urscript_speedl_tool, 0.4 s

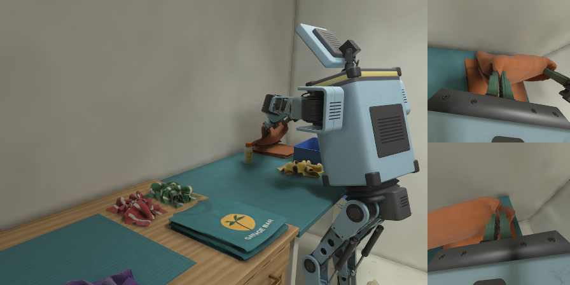R 493 403 2246, -50 67 54, 68 -8 73, 7. L 353 405 2077, -16 57 80, 83 -37 43, 4. Base. Camera 1381, 0 24 97, 100 -2 0

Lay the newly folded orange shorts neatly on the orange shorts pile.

speedl(in_tool([-0.017, 0.002, -0.002, 0.01, -0.04, 0.00]), a=5) # right
rq_move(243) # right
speedl(in_tool([-0.017, 0.003, -0.002, 0.01, -0.03, -0.02]), a=5) # left
rq_move(245) # left
set_base([0.000, 0.000, 0.000])
